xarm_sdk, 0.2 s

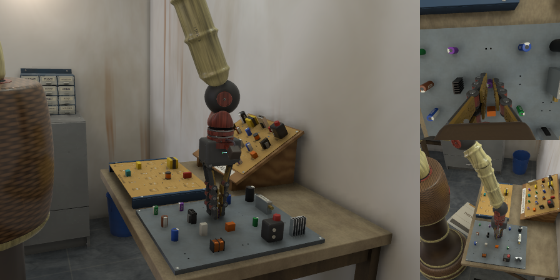R 483 -343 25, 0 0 -100, 95 -31 0, 12. Camera -152 -984 412, 67 71 -23, 73 -68 4
arm.set_servo_cartesian([482.9, -342.8, 25.1, -179.9, 0.0, 71.8])
arm.set_gripper_position(76)

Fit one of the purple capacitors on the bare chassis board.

arm.set_servo_cartesian([482.4, -342.6, 24.5, -179.9, 0.0, 71.8])
arm.set_gripper_position(0)
